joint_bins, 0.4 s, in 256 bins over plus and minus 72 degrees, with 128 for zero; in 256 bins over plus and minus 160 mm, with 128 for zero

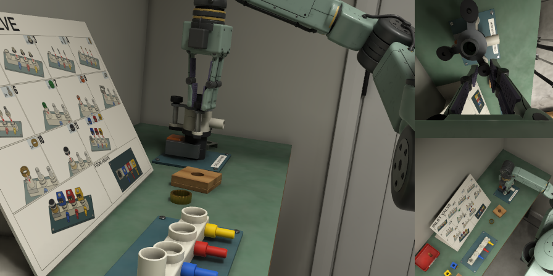R joints 89 112 -72 94 -66 105 115, 609 -287 140, 0 0 -100, -98 22 0, 24. Torso joints 562. Base. Camera 409 593 261, 19 -96 -21, -97 -22 10

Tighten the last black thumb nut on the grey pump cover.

127 127 129 128 127 129 190 84 128 128 128 128
